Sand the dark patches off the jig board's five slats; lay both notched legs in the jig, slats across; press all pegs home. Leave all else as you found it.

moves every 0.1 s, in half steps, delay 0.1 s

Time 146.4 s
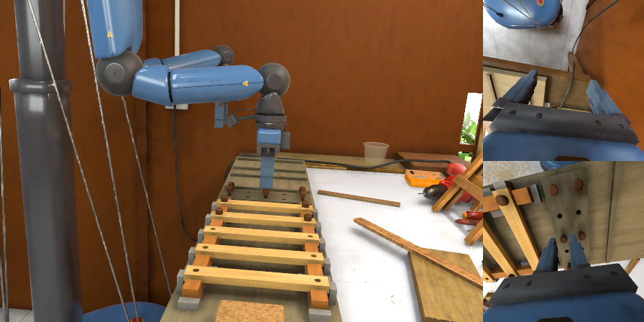C513 R517564478500600500509500600025e438504474 L485551611500600499509501600093e413504578

R500502500
R500508500
R500514500
R500514500
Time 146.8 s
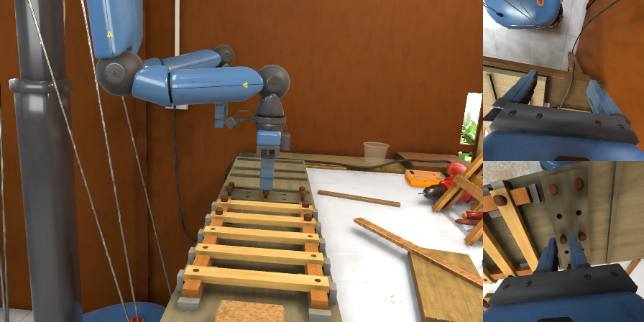C513 R518565478500600500509500600025e437504474 L485551612500600499509501600093e413504578

R500512500
R500508500
hold
hold
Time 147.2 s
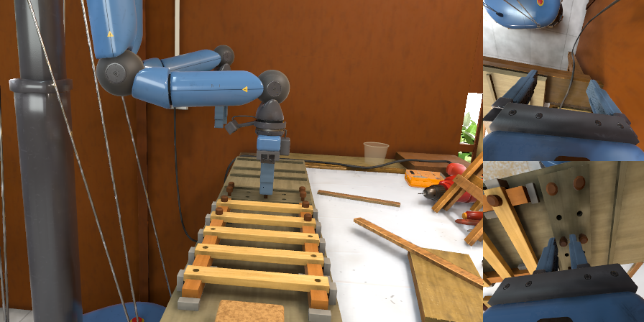C513 R518567478500600500509500600025e438504474 L485551611500600499509501600093e413504578

R500498500500500500475
R500500500
hold
hold
hold
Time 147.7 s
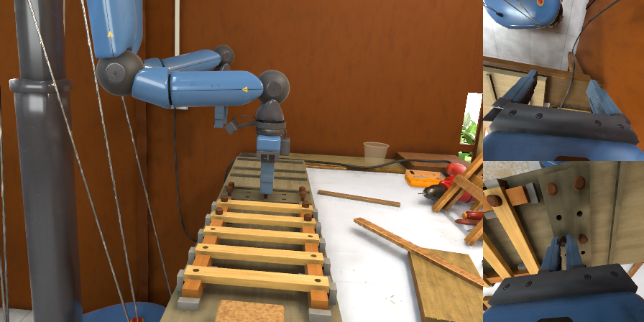C513 R518567478500600500509500600014e438504474 L485551611500600499509501600093e413504578

hold
R500474500
R500448497
R503444486
R507452469
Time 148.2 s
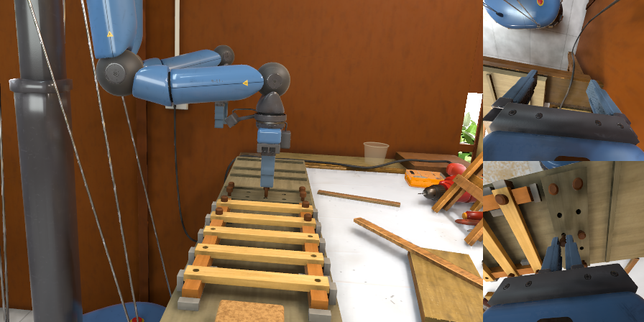C513 R518562478501600500509500600013e437504474 L485551611500600499509501600093e413504578

R516472438
R524492409
R527500395
R527500392
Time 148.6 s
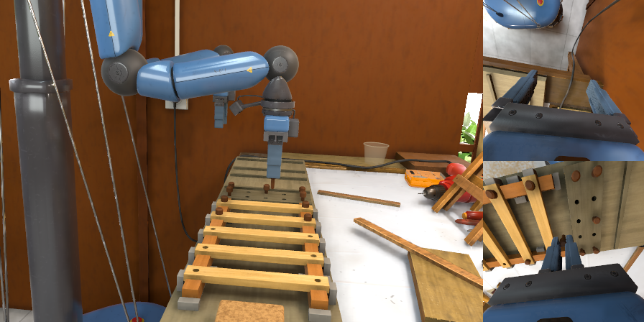C513 R521555465500600500509500600013e442503472 L485551612500600499509501600093e413504578

R529500391
R530500392
R529500393
R526500396
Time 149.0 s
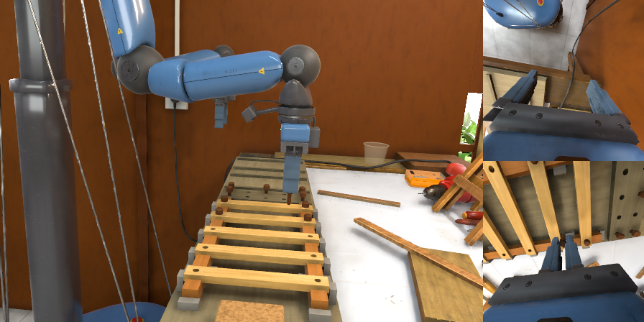C513 R527555441500600501509499600013e452501466 L485551611500600499509501600093e413504578

R524498412
R518498434
R510500458
R505498479
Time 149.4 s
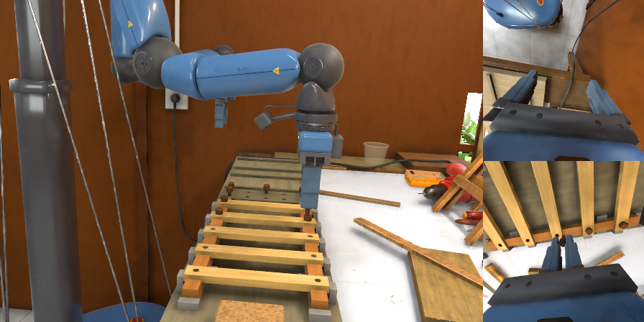C513 R532555421500600500509500600013e461497458 L485551611500600499509501600093e413504578

R502498493
hold
hold
hold
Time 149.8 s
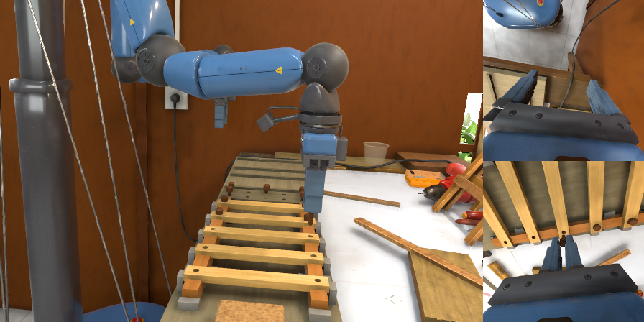C513 R533555419500600500509500600013e462497457 L485551612500600499509501600093e413504578

R500510500
R500518500
R500520500
R500520500
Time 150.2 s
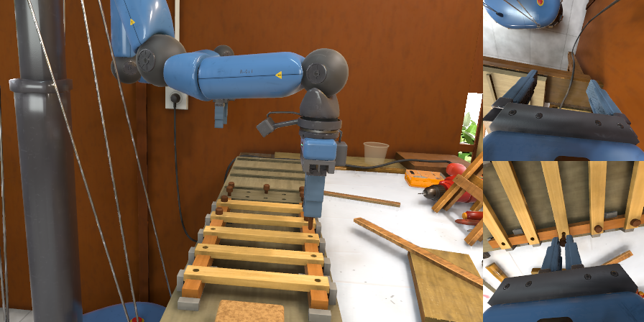C513 R533558419500600500509500600013e463497457 L485551611500600499509501600093e413504578

R500518500
R500520500
R500522500
R500526500
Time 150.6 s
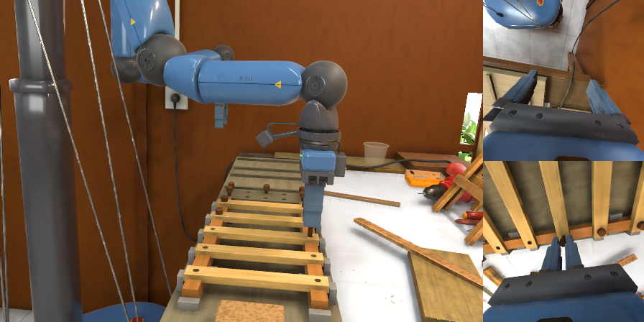C513 R533562419500600500509500600013e463497456 L485551612500600499509501600093e413504578

R500534500
R500536500
R499530501
R497520500501500501512
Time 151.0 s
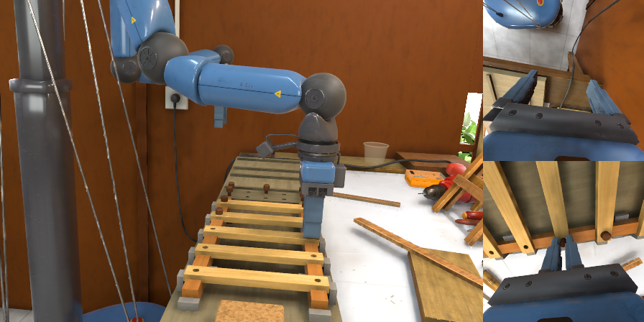C513 R533566419501600500509500600013e464496456 L484551612500600499509501600093e413504578

R497510500
R497500500
R497498500
hold
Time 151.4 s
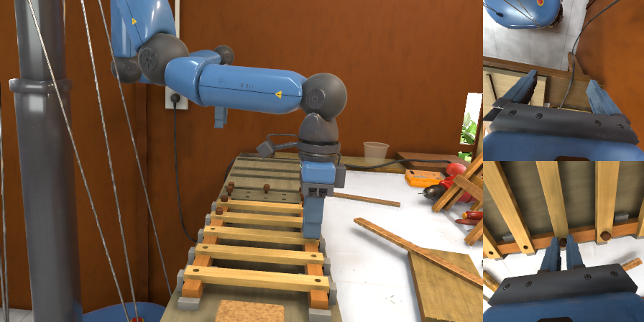C513 R533567419500600500509500600023e464496456 L485551611500600499509501600093e413504578

hold
hold
hold
hold
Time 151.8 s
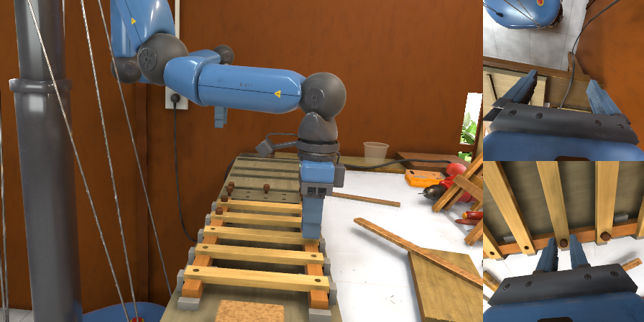C513 R533566419500600500509500600025e463496456 L484551612500600499509501600093e413504578

hold
hold
R500478503
R498458510
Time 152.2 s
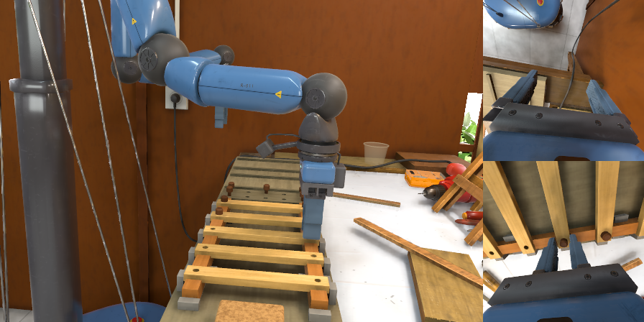C513 R533566419500600500509500600025e463496456 L485551611500600499509501600093e413504578

R490466536
R485486566
R480496593
R475498611
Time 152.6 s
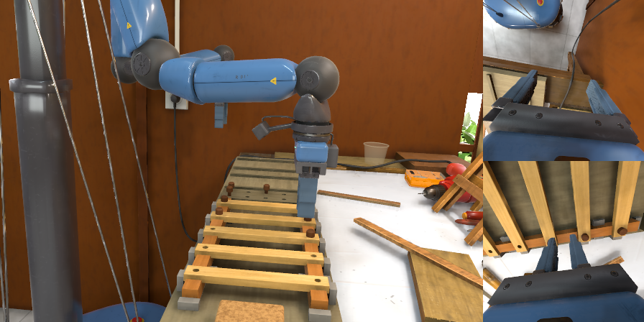C513 R531560429500600500509500600025e459499460 L485551611500600499509501600093e413504578

R474500618
R474502618
R475502620
R477500618
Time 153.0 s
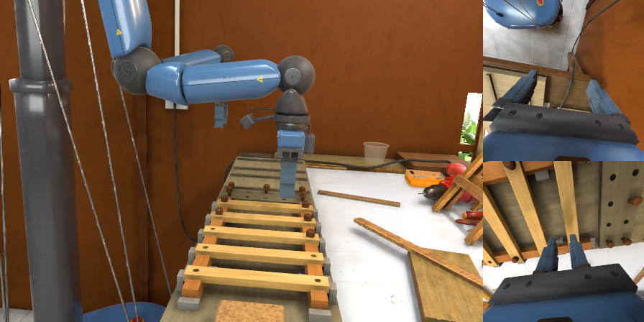C513 R525560455500600500509500600025e448502470 L485551612500600499509501600093e413504578

R475500617
R477502612
R480508593
R485514566
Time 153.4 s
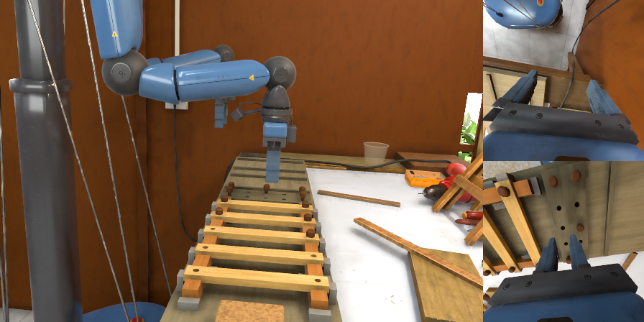C513 R520560480500600500509500600025e441503474 L485551612500600499509501600093e413504578

R493516537
R498514513
R501508501
R500504500
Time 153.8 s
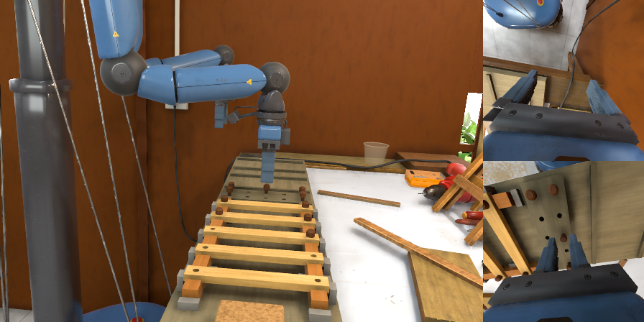C513 R518563487500600500509500600025e439504475 L485551612500600499509501600093e413504578

hold
hold
R500508500
R500516500
R500516500
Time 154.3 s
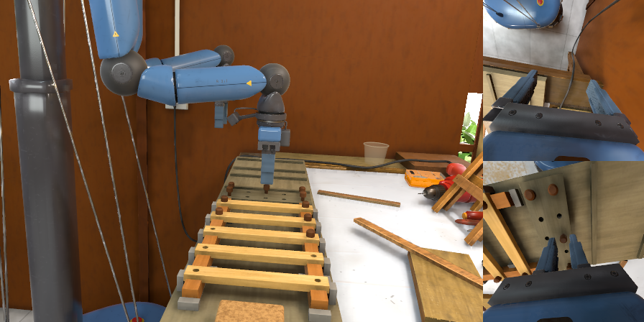C513 R518564487500600500509500600025e439504475 L485551612500600499509501600093e413504578

R500512500
R500506500
hold
R500500500500502500475
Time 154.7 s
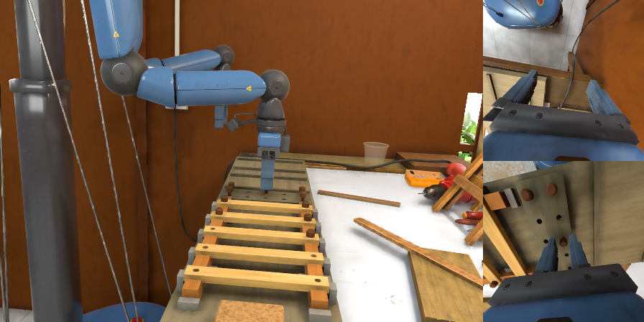C513 R518567487500600500509500600025e440504475 L485551611500600499509501600093e413504578

hold
hold
hold
hold
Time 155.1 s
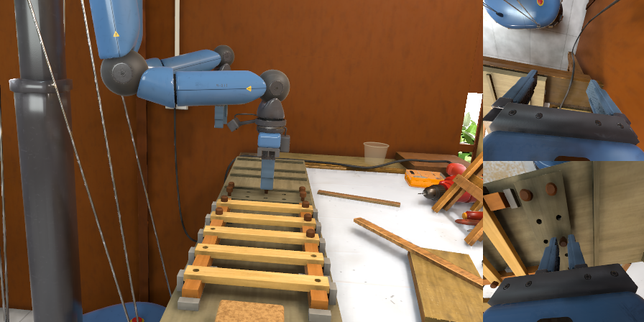C513 R518567487500600500510500600015e440503475 L485551612500600499509501600093e413504578

hold
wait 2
R500470500
R497442497
R491444481
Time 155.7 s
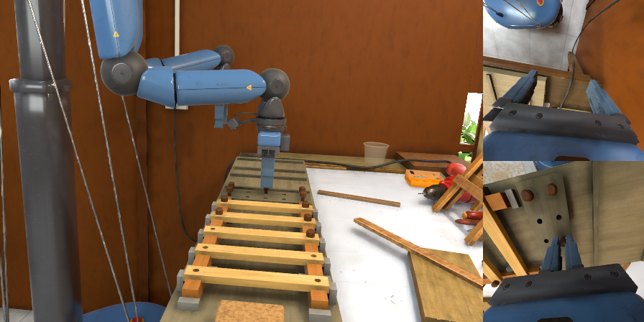C513 R519565487500600500510500600013e439504475 L485551611500600499509501600093e413504578

R481458457
R468476425
R456492401
R452500391499500499500
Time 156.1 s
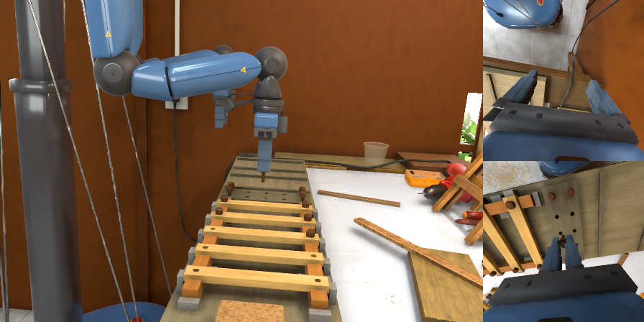C513 R514555478500600501510499600013e435504474 L485551612500600499509501600093e413504578

R452502388
R452500388
R452500388
R452502388
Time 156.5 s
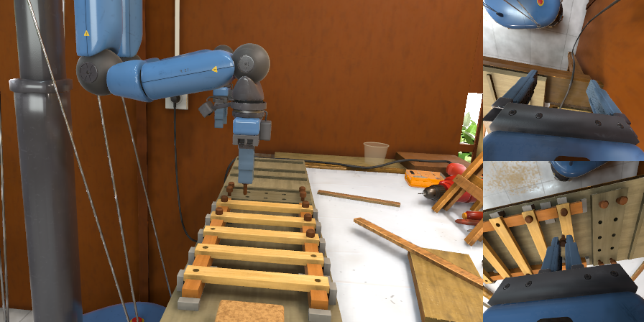C513 R504555453501600501510499600013e427504475 L485551611500600499509501600093e413504578

R452502391
R459500404
R467500421
R479500448
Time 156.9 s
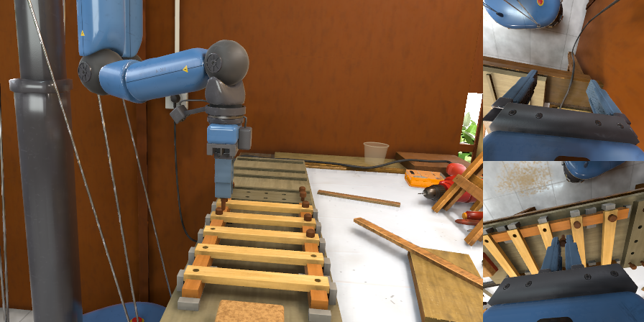C513 R494555430501600501510499600013e428504475 L485551612500600499509501600093e413504578

R488500473
hold
R500500497
hold
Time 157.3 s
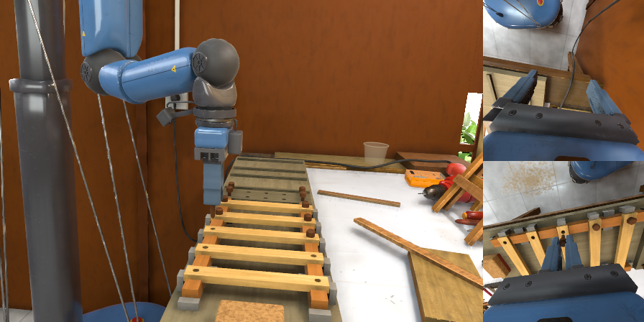C513 R491555423501600500510500600013e430504474 L485551611500600499509501600093e413504578

hold
R500508500
R500518500
R500522500
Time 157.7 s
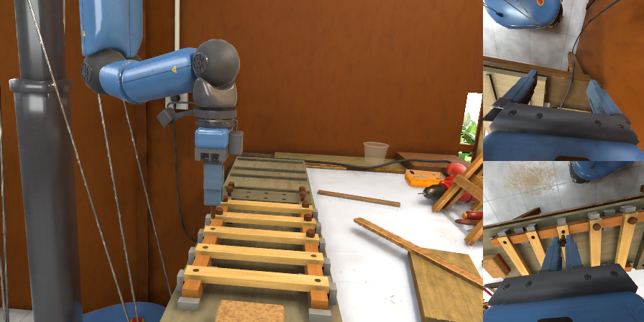C513 R491556423501600500510500600013e430504474 L485551611500600499509501600093e413504578

R500520500
R500520500
R500520500
R500522500
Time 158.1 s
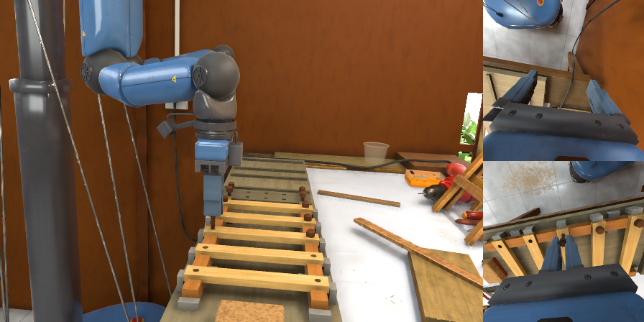C513 R491561423501600500510500600013e430504474 L485551612500600499509501600093e413504578

R500526500499498501500
R500532500
R500536500
R500528500
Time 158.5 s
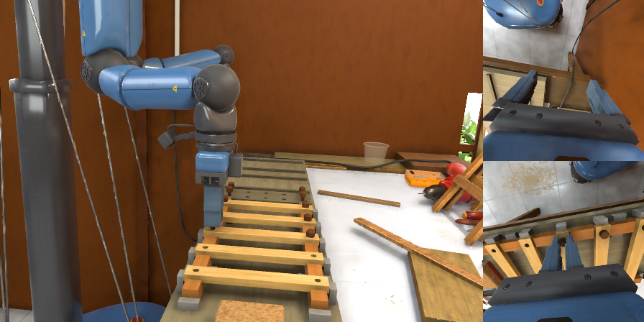C513 R491566422500600499509501600013e430504474 L485551612500600499509501600093e413504578

R500520500501500501511
R500508500
R499500501
R499496501
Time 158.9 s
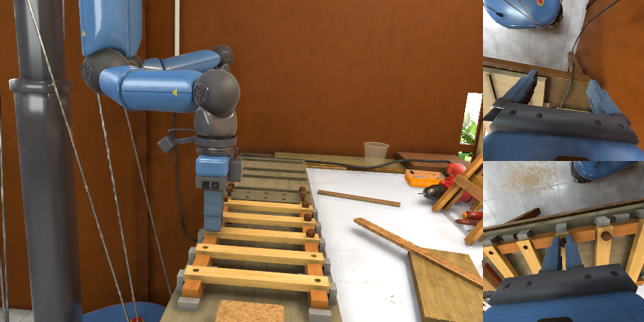C513 R491567422500600500509500600013e431504474 L484551612500600499509501600093e413504578

hold
hold
hold
hold
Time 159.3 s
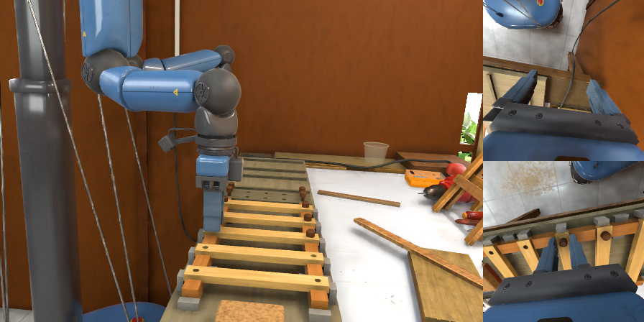C513 R491566423500600500509500600025e430504474 L485551611500600499509501600093e413504578

hold
hold
hold
R500478500
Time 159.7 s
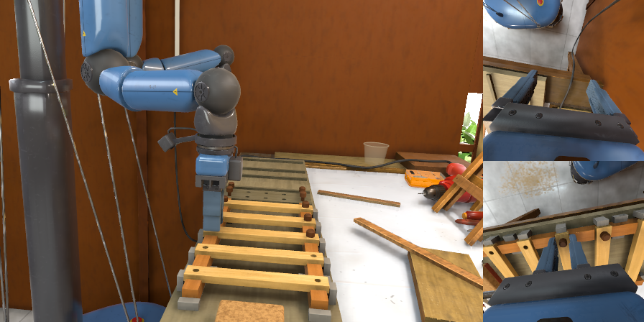C513 R491566423500600500509500600025e430504474 L485551611500600499509501600093e413504578

R501458507
R502468534
R505486564
R509496591
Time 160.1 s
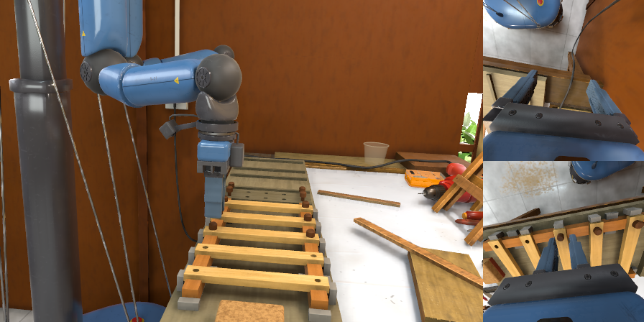C513 R491560426500600500509500600025e429504475 L485551611500600499509501600093e413504578

R511498608
R511500616501500499500
R511500616
R511500616
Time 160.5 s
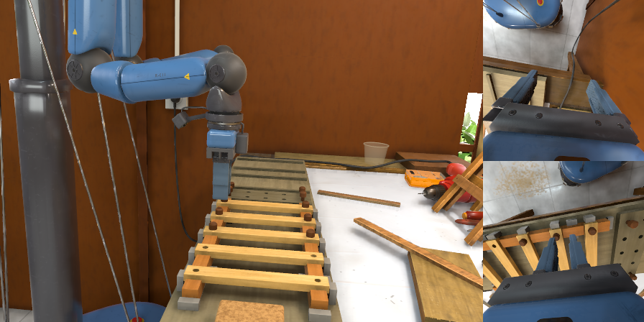C513 R494560448500600499509501600025e419503478 L485551612500600499509501600093e413504578

R512500618
R513500616
R514502611
R510508589
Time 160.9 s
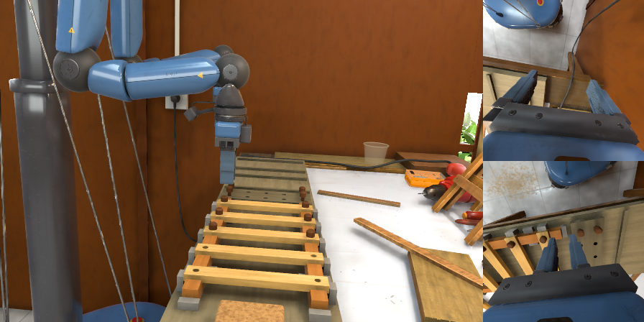C513 R496560474500600499509501600025e416503473 L485551611500600499509501600093e413504578

R507514562
R505516534
R502514511
R500508503
